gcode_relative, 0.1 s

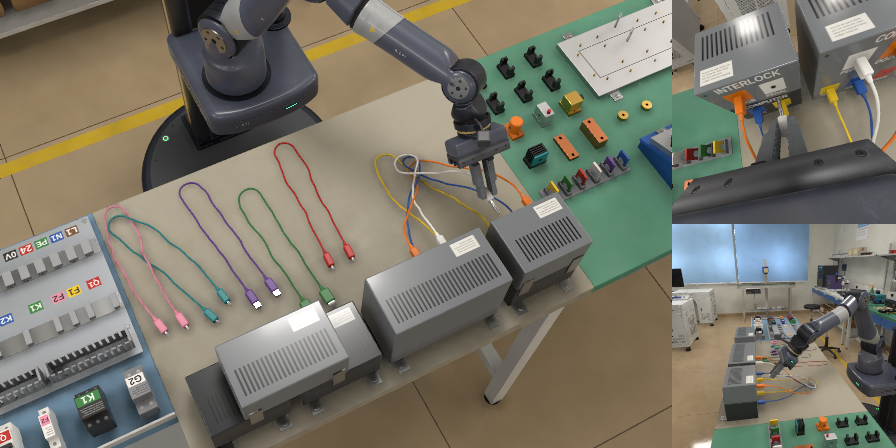R 682 269 128, 64 -2 -77, -2 -100 1, 13. Base. Camera 1267 -398 1503, -42 24 -88, 46 89 2

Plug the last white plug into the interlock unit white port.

G91 G1 X1.8 Y1.1 Z0.7 A0.0 B0.0 C0.0 S0.0
